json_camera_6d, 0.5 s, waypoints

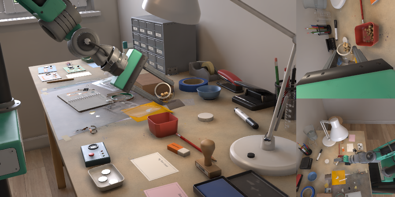R 44 -19 959, 80 47 37, -49 87 -4, 52. Camera 403, -7 -94 -33
{"arm": {"position": [0.044, -0.019, 0.959], "rotation": [0.341, 0.148, -0.929, -0.488, 0.872, -0.040], "gripper": 0.052}}

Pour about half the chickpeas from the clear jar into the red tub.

{"arm": {"position": [0.042, -0.022, 0.958], "rotation": [0.402, 0.000, -0.916, -0.389, 0.905, -0.171], "gripper": 0.044}}
